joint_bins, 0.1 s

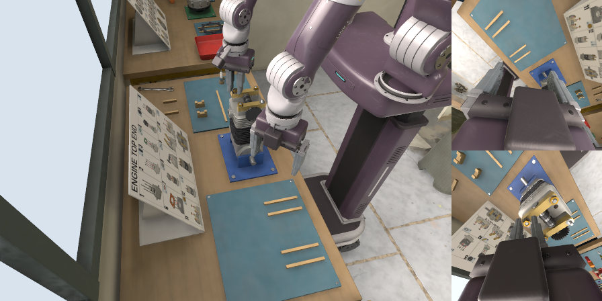R joints -23 21 32 91 -1 36 147, 422 -33 272, 0 0 -100, -84 54 -1, 20. L joints 13 14 32 103 0 31 31, 398 269 282, 0 0 -100, 70 -72 0, 94. Torso joints 824. Base. Camera 587 657 787, -12 -65 -75, -98 21 -2

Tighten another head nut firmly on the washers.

128 128 128 128 128 128 88 55 128 128 128 128 128 128 128 255 128 128 128 128
